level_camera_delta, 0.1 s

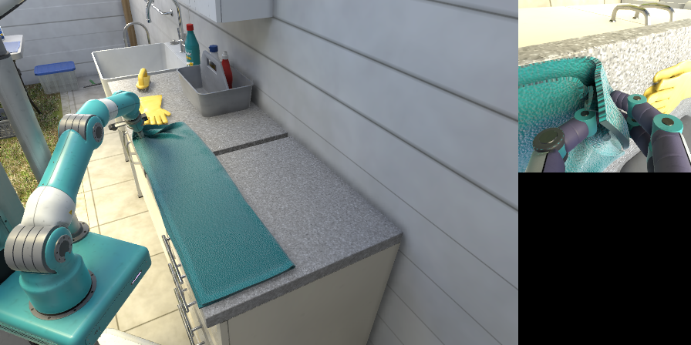R -449 664 1181, -9 80 59, -42 -57 71, 1, tips 0 -5 123, 10 10 124, -10 10 124. Camera 1578, 0 58 81, 100 0 0

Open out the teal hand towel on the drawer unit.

R490505499499500502499t500529478i500476487m500474486
